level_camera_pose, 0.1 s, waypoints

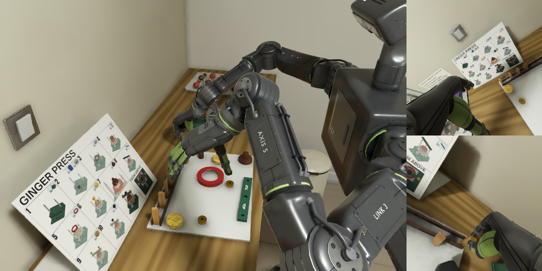R -85 662 1020, 0 100 -1, -96 0 26, 0, tips 15 36 124, 16 57 125, 7 44 70, -10 40 62, -21 39 56. L -8 429 534, 0 100 0, 99 0 -10, 96, tips 15 12 123, 21 -106 124, 4 -106 125, -13 -107 122, -28 -104 102. Base. Camera 736, -1 54 84, 100 1 0
R479665505500600499404500526000t500500500i500500500m500500500r500500500l500500500 L498607384500600500599500490096t500500500i500500500m500500500r500500500l500500500 B500500500

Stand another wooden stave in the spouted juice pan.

R479666505499600499404500528000t501514495i502486495r500500498l501501499 B501500500
